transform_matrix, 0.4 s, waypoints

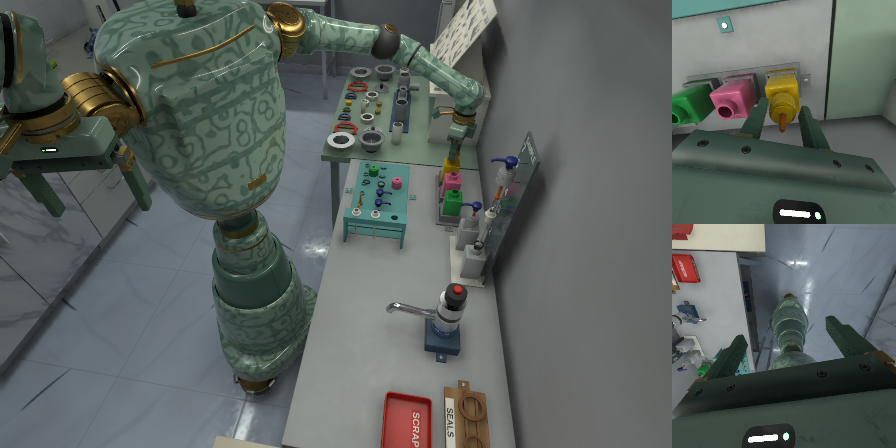R 279 -361 522, 0 0 -100, -72 -69 -1, 110. L 420 600 126, 0 0 -100, -16 99 0, 44. Base. Camera 782 -453 880, -44 53 -72, 78 63 -1
right matrix: 0.691 -0.723 0.002 0.279 -0.723 -0.691 0.005 -0.361 -0.002 -0.005 -1.000 0.522; gripper: 0.110
left matrix: -0.988 -0.156 0.002 0.420 -0.156 0.988 -0.001 0.600 -0.002 -0.001 -1.000 0.126; gripper: 0.044
base: 0.000 0.000 0.000

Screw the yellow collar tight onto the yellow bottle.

left matrix: -0.964 -0.266 0.001 0.421 -0.266 0.964 0.000 0.600 -0.001 0.000 -1.000 0.125; gripper: 0.048
base: 0.000 0.001 0.000
